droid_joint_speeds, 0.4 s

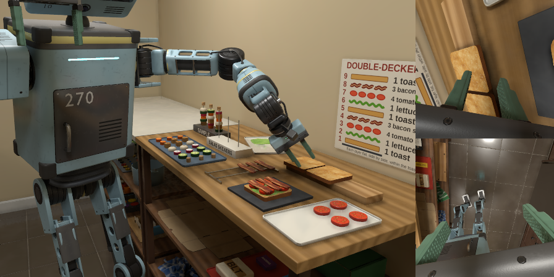R joints -11 141 48 102 -41 92 -135, 359 -240 467, 0 0 -100, 0 -100 0, 110. L joints 102 40 -116 76 57 -70 -2, 613 418 103, 37 49 -79, -66 -46 -59, 40. Torso joints 508. Base. Camera 1132 -589 457, -66 71 -25, 73 68 0

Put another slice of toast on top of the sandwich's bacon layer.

[0.00, 0.00, 0.00, 0.00, 0.00, 0.00, 0.00, 0.00, -0.17, -0.18, -0.01, -0.30, -0.30, -0.17, 0.67, 0.63, 0.000, 0.000, 0.000, 0.000]
